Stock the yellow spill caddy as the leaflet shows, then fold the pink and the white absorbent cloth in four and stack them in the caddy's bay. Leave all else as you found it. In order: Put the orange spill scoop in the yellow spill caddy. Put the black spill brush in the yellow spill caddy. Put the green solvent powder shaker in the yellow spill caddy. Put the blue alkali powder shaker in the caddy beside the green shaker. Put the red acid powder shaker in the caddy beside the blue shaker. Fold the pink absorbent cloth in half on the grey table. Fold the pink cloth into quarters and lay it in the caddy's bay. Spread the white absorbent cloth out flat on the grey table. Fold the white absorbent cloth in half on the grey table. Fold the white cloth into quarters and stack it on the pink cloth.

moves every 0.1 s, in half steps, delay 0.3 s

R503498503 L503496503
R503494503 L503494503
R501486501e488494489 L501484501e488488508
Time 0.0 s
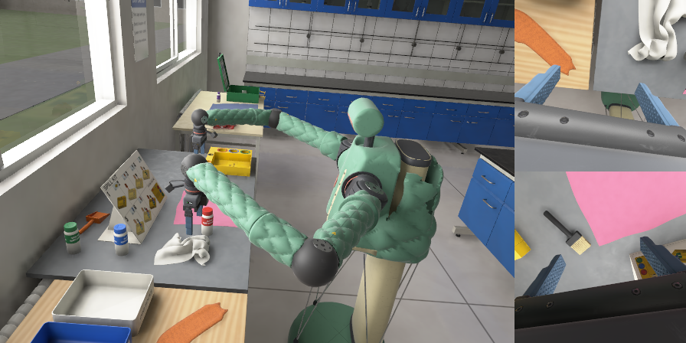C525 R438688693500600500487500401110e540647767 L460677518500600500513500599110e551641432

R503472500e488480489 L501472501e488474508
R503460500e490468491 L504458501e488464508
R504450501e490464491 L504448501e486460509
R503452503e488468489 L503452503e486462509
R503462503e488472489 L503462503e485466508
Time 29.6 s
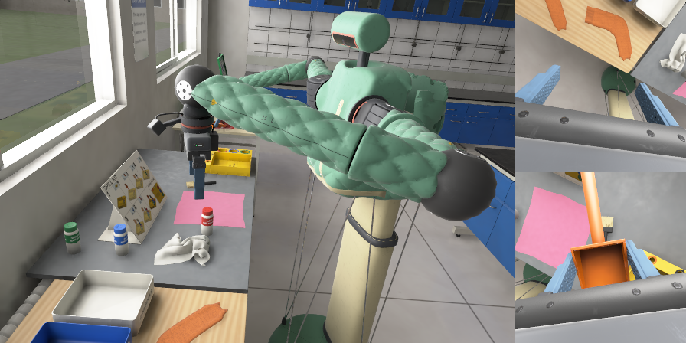C525 R455656740463588471443503582068e594572769 L468594436500600500479500598110e584560384

hold
hold
hold
hold
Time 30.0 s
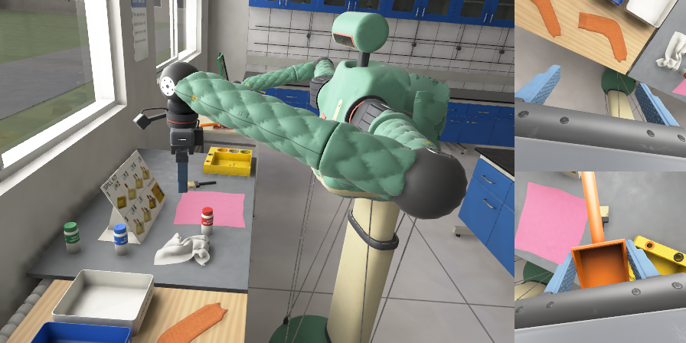C525 R458656742463588471445503583068e600572769 L465594438500600500481500598110e578560384

B500500500
R503500497 L503502497
R503510497e490514502 L504512498e490512502
R501522499e490528502 L504524498e490526502
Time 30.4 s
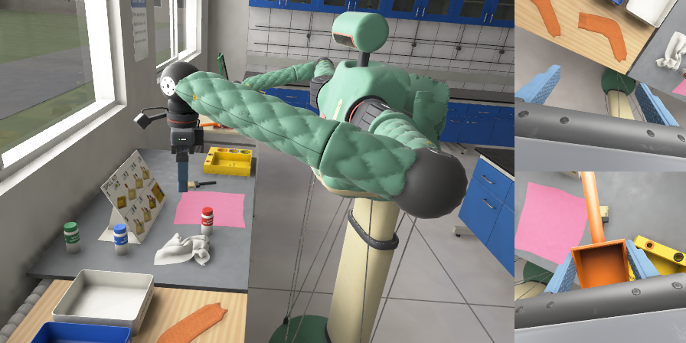C525 R458656742462588471445503583068e600572769 L465594438500600500481500598110e578560384

R503532500e489536500 L504536498e490536502
R503542500e487536502 L503546497e492538503
R503544500e487542502 L503548497e492542503
R503544497e490548502 L503546497e490546502
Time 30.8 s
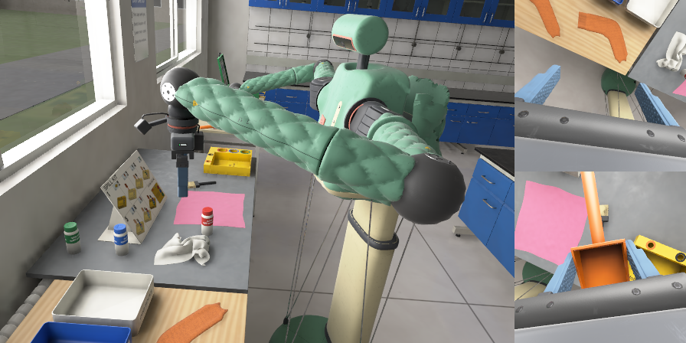C525 R458662742463588471445504583068e600576769 L465600439500600500481500598110e578565384

R503534497e490542502 L504534498e490540502
R504532498e490536502 L504534498e490536502
R503528500e490534502 L504532498e492532503
R503534500e489540500 L504538498e489538503
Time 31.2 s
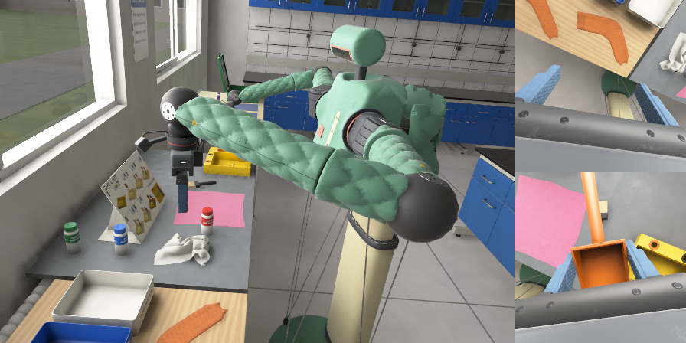C525 R458671742463588471445504583068e599585769 L465610438500600500481500598110e578574384

R503542497e489546500 L503542497e490544502
R503538497e490544502 L503540497e490542502
R501530499e490538502 L503532497e492534503
R503534500e490542502 L504538498e492538503
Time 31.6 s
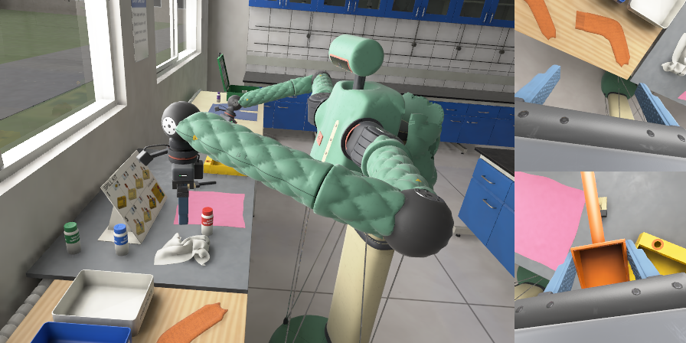C525 R458680742463588471445504583068e599593769 L465618438500600500481500598110e578582384

R504542498e490548502 L504544498e493546502
R503542497e490548502 L504546498e490548502
R501536499e490542502 L503538497e490540502
R501532499e490536502 L501534499e490534502
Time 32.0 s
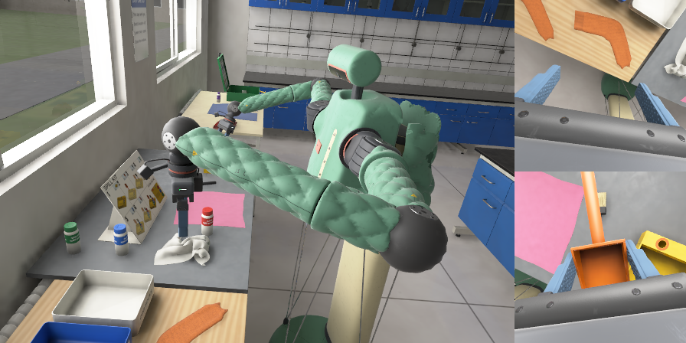C525 R458688742463588471445504583068e599602769 L466627438500600500481500598110e578591384

R503528500e490534502 L501530499e489534503
R504530498e492540500 L504532498e492536503
R504528498e494548500 L504530498e492540503
R503518497e494538500 L504520498e489530503
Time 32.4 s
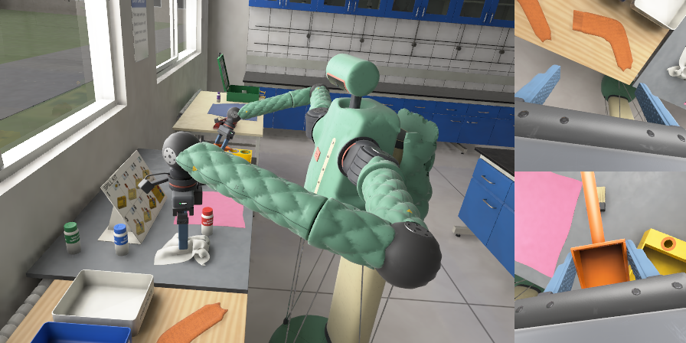C525 R458695742462588471445503583068e599609769 L465633439500600500481500598110e578598384

R501506499 L503508497
hold
hold
hold
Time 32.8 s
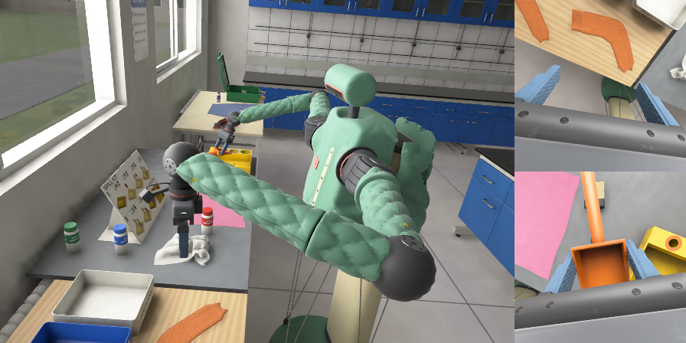C525 R458699742462588471445503583068e600616769 L465638439500600500481500598110e578604384

hold
R499496504507486510500
R495494512518472519500
R491488522528458529500
R487484526533452533500e511514500
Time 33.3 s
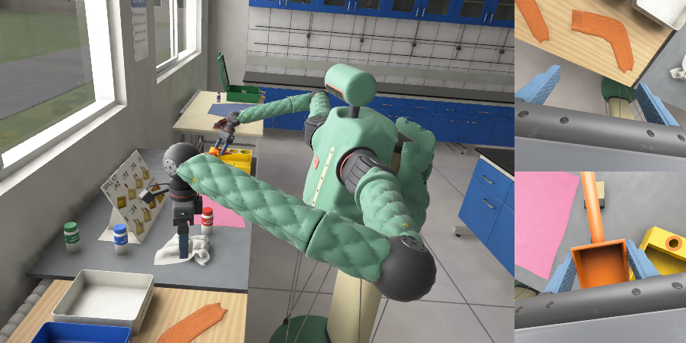C525 R458700743462588472442501581068e600616769 L465638438500600500481500598110e578604384

R484484529538448535500e507516498
R486486530541450532500e508512500
R486486530544450532500e508516500
R483478530545450533500
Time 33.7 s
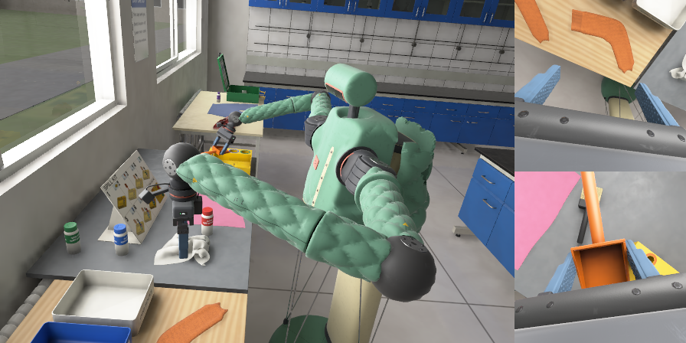C525 R455697748451584477422470555068e603618768 L466638438500600500481500598110e578604384

R487488529548452530500
R486484530551452530500
R486482530552452529500e501512499
R486484533554454527500e501514499
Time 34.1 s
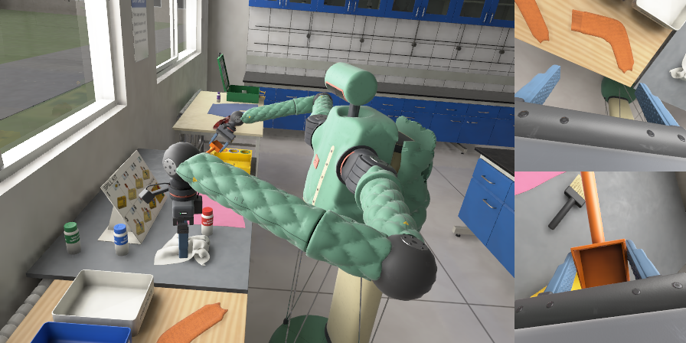C525 R451696754441579482419444518068e607620768 L465638438500600500481500598110e578604384

R487486532553456525500e501514499
R486486533556456524500e497510500
R484488532559460524500e494506500
R486490530560462523500e493500502
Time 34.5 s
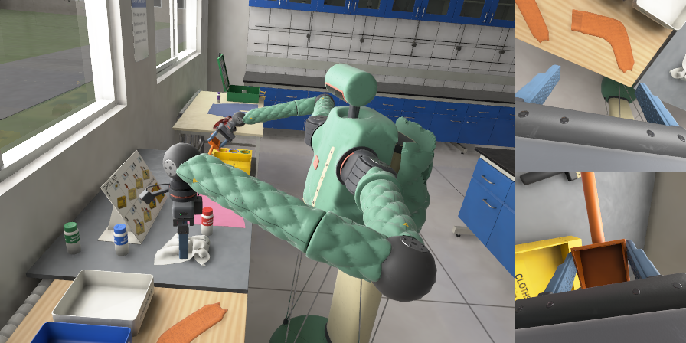C525 R448693761430570489437432462068e609623767 L465638438500600500481500598110e578605384

R487490529560464520500e490498502
R487494532563464520500e490500502
R486494530564466518500e486494503
R489500530564468516500e483496504 Le494502500
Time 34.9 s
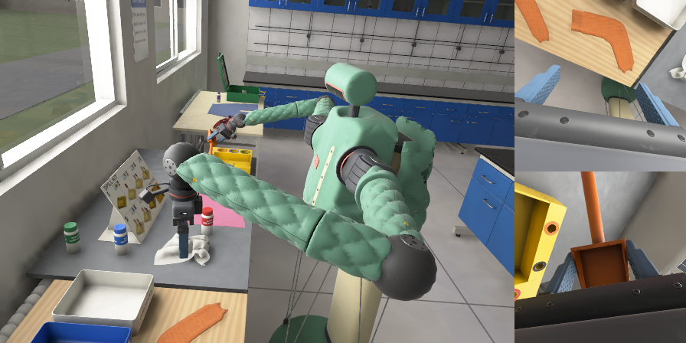C525 R444692768421561496464449422068e609623767 L466638438500600500481500598110e578604384

R491510524560474514500e483502504 Le493500502
R492512520553478513500e485512502
R496524513536484508500e487530502 Le490502502
R499526507517492505500e492538500
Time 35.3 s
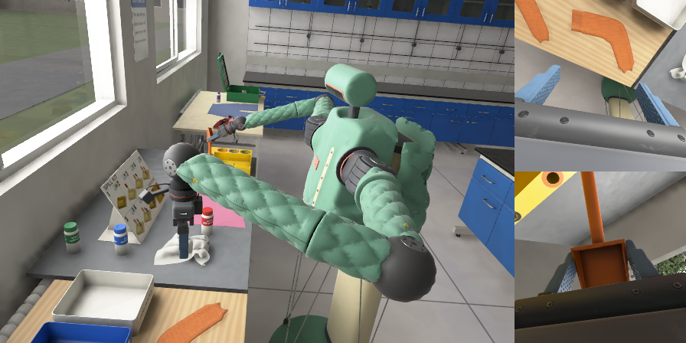C525 R441692774415553502487483402068e607622768 L465638438500600500481500598110e578604384

R501516501e492526500
Re490510502
Le492494503
R503496497501500499500
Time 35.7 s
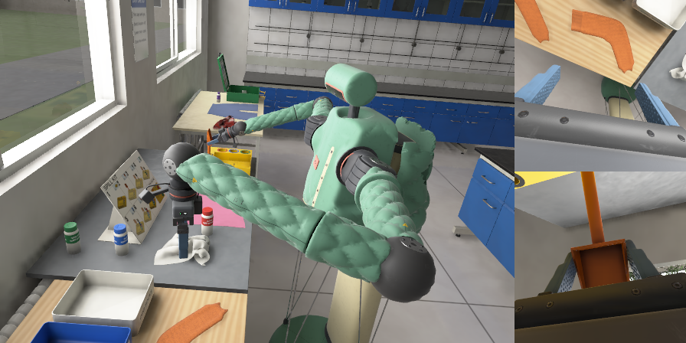C525 R440698776412547505497503400068e607627768 L465638438500600500481500598110e578605384

hold
hold
hold
hold
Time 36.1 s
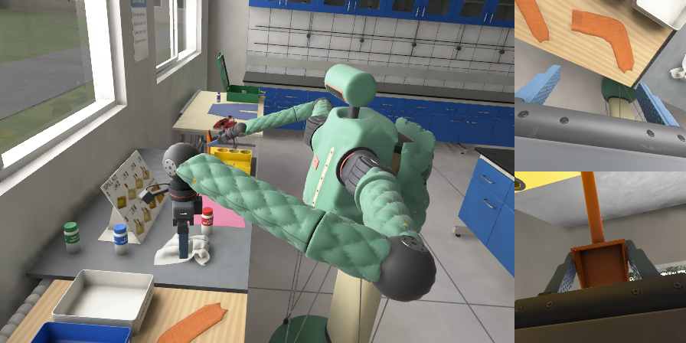C525 R440698776412547505497504400068e606627768 L466638438500600500481500598110e578604384

R501496499
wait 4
R503498500500500503500
R503502500
R504506498 L503498500
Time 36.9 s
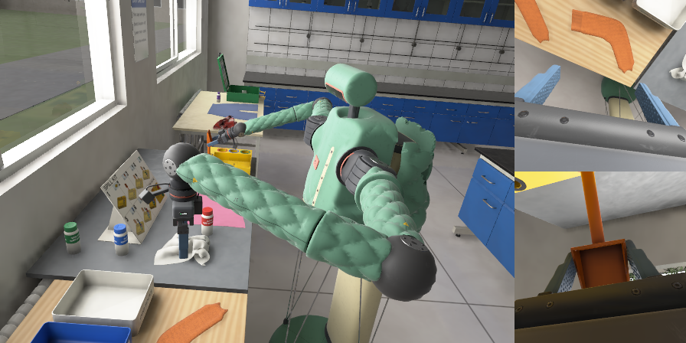C525 R440698776412547505496504400068e606627768 L465638438500600500481500598110e578604384

R503508497
R501508499
R501508499
R504508498
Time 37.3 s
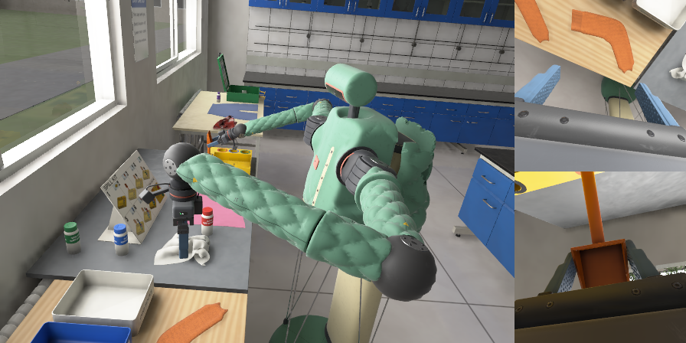C525 R440700776412546505496504400068e607629768 L465638439500600500481500598110e578604384

R504508498
R504508498
R503506500
R503506500
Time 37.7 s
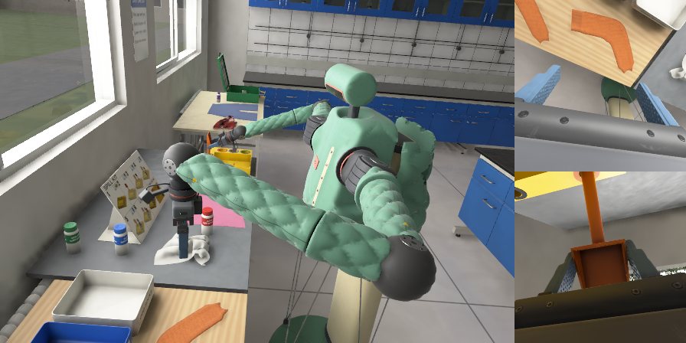C525 R440702776411546505496504400068e607632767 L465638439500600500481500598110e578604384

R504508498
R503508497
R503508497
R503508497
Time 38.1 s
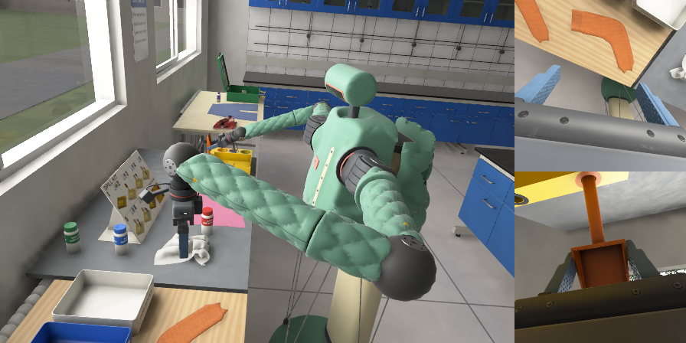C525 R440705776411546505496504400068e606633767 L465638439500600500481500598110e578604384

R504508498
R503508500
R503506500
R503508497
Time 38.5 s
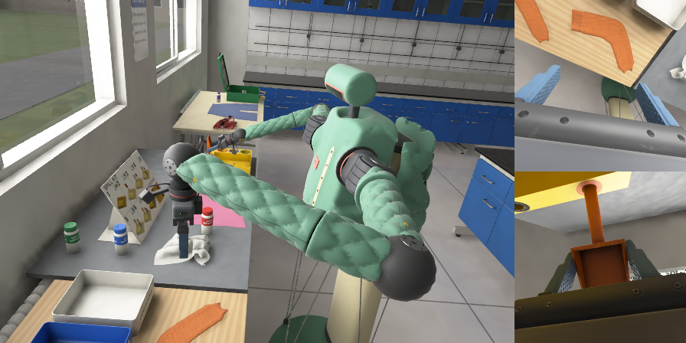C525 R440707776411546505496504400068e606636767 L465638439500600500481500598110e578604384

R503508497
R504508498
R503506500
R503508500
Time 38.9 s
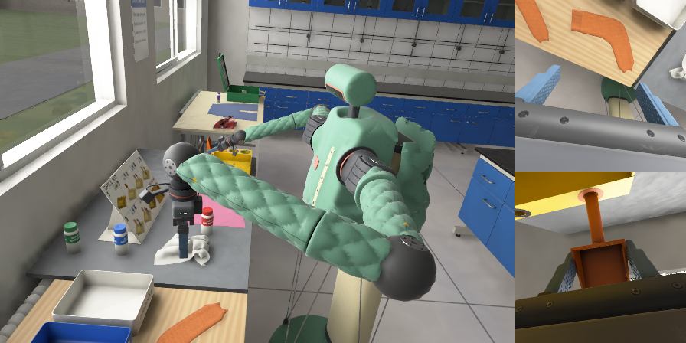C525 R440710776411546505496504400068e606638767 L465638439500600500481500598110e578604384

R504508498
R504508498
R503504500
hold
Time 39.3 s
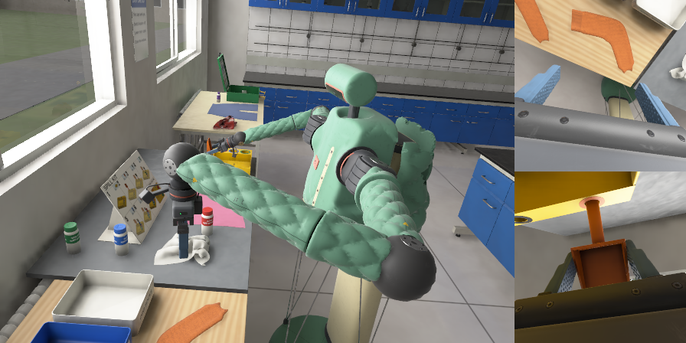C525 R440713776411546505496504400068e606639767 L465638439500600500481500598110e578604384

R503498497
hold
hold
R504494498500500500514
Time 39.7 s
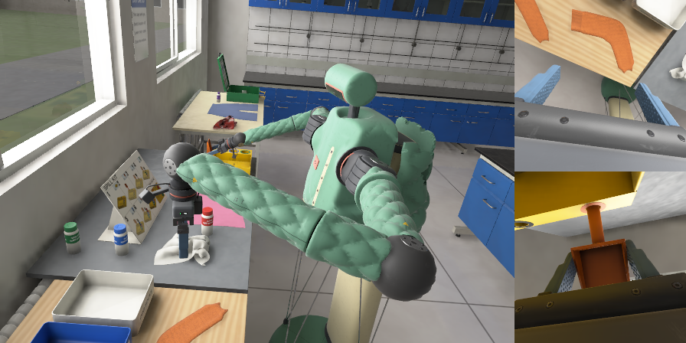C525 R440713776412546505496504400068e605640767 L465638439500600500481500598110e578604384

hold
hold
hold
hold
hold
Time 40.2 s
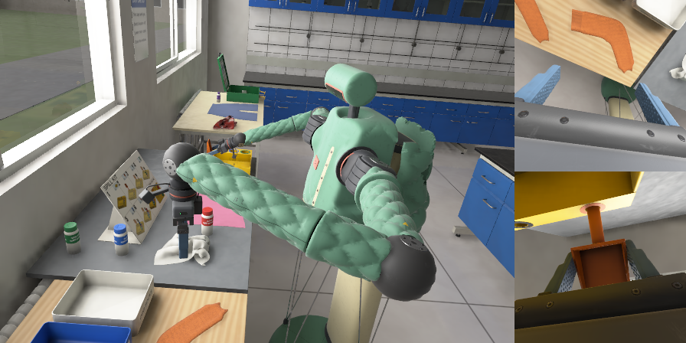C525 R440713776411546505496504400082e606640767 L465638439500600500481500598110e578604384

hold
hold
R518488498
R547472497
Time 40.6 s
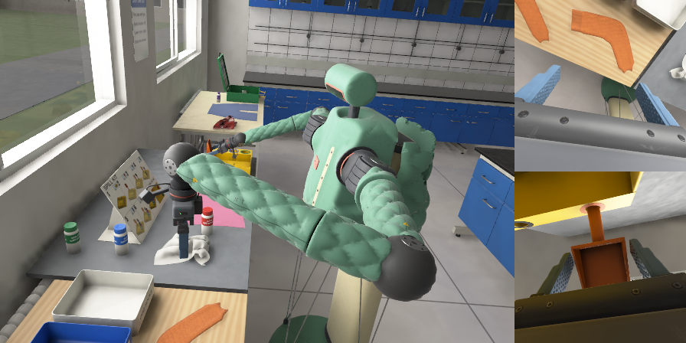C525 R440713776412546505496504400082e605640767 L465638439500600500481500598110e578604384

R566464487491506495500
R561466472477518484500e541464494
R538476459462530476500e520488496
R511488453455538472500e490510502
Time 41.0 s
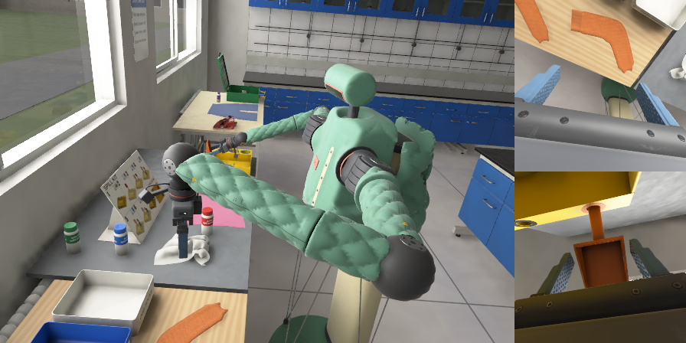C525 R448710776412548505495502400082e613635766 L465638439500600500481500598110e578604384

R492496449452544470500e462526506
R482502448455548469500
R478504447458552469500
R476504446462554470500
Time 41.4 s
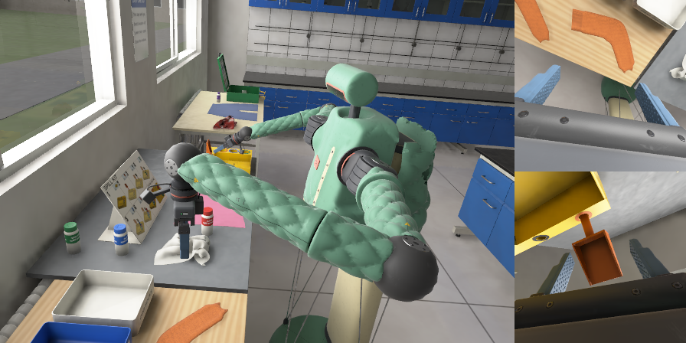C525 R452707768423563509473480406082e614636765 L466638438500600500481500598110e578604384

R474504446465558470500e400496517
R472504447469560472500e392492515
R468506446471562473500
R468510446475560474500
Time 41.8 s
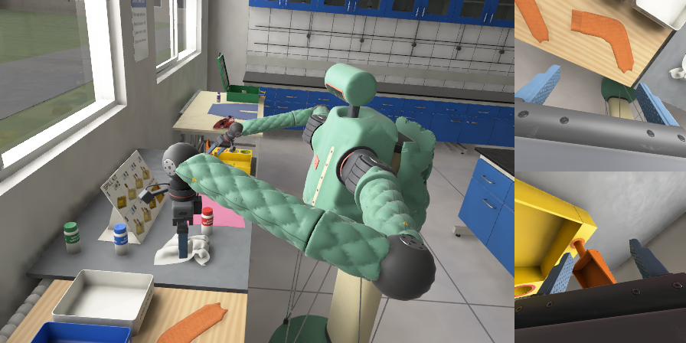C525 R447709756446583514431465437082e599637768 L465638439500600500481500598110e578604384

R468512446479562473500
R468510446485566472500
R468510446489568474500
R468512446493568475500
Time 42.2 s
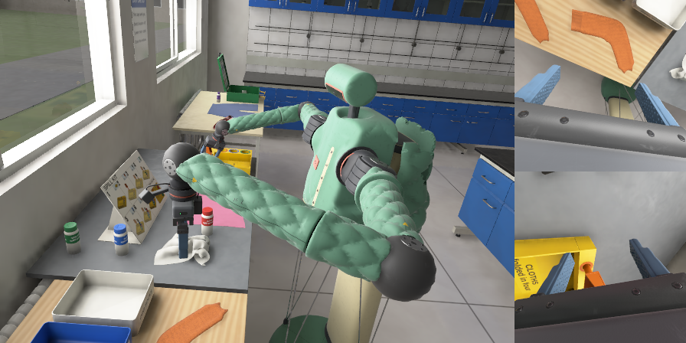C525 R440711747466593516408471474082e575632770 L465638439500600500481500598110e578604384

R468514446496568475500
R469516448500568476500
R469516448503568476500e358466457 Le490502502
R474518452509566476500e360470448
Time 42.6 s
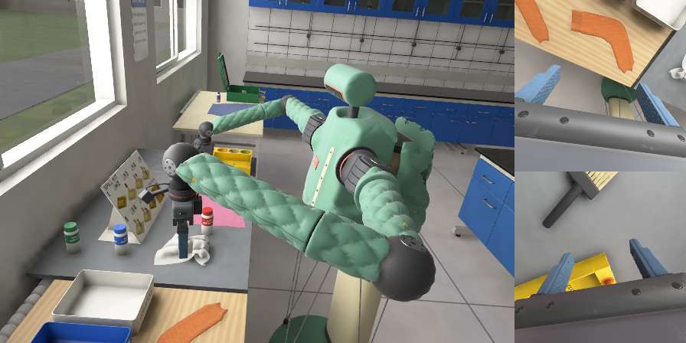C525 R432715735497598519405491529082e549624766 L465638439500600500481500598110e578604384

R475520453513568474500e360474439
R480530454517566475500e367488435
R484532458520562478500e384502437
R496534466522554479500e406522446
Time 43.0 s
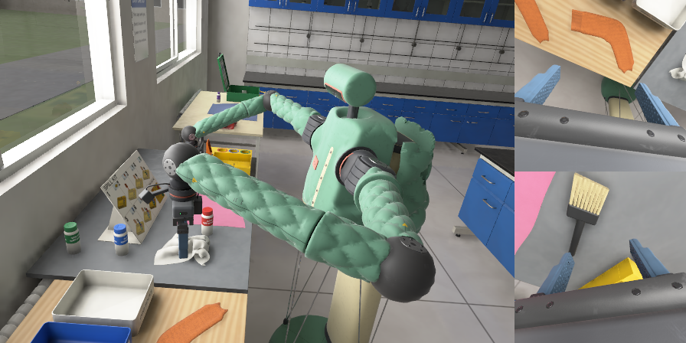C525 R426720724524595519429504570082e523619757 L465638438500600500481500598110e578604384

R506534479515540484500
R514534491508520491500
R514526499
R510512501
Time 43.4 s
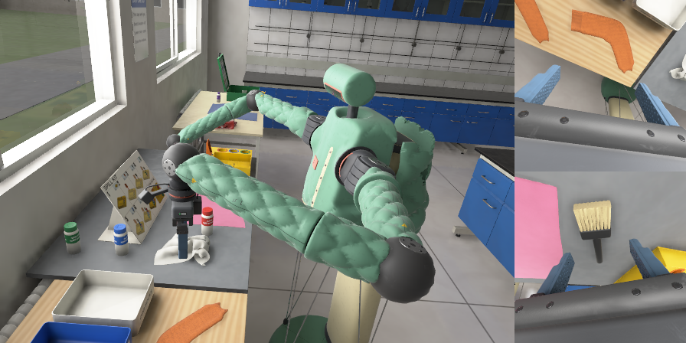C525 R424728717545588518461501592082e506621747 L465639438500600500481500598110e578604384

R503500500500500500500
R501496499
hold
R506504503500500500506
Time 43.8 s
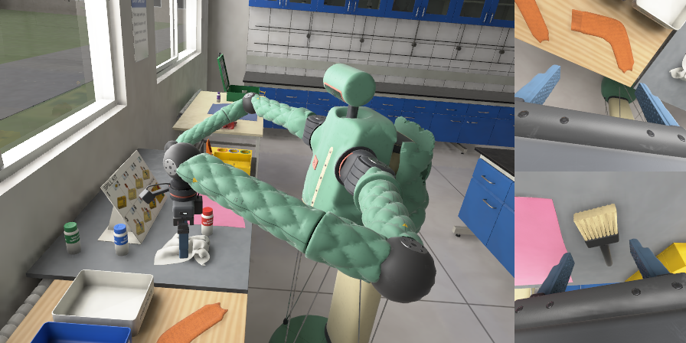C525 R426732717546587518464500593082e505622746 L466638439500600500481500598110e579604384

R509518508
R513530512
R517534511
R520530508
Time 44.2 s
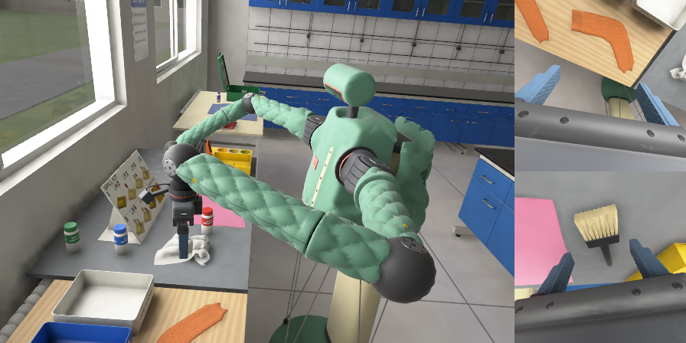C525 R426733718547587518464500593088e505623746 L465638438500600500481500598110e578604384

R520528505
R514520502501502501500
hold
hold
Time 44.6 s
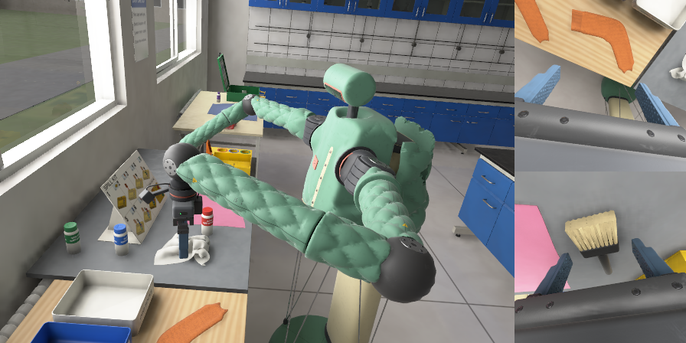C525 R430741720547586518464500593088e506625747 L465638439500600500481500598110e578604384

R503496500
hold
hold
R501496499499500501460
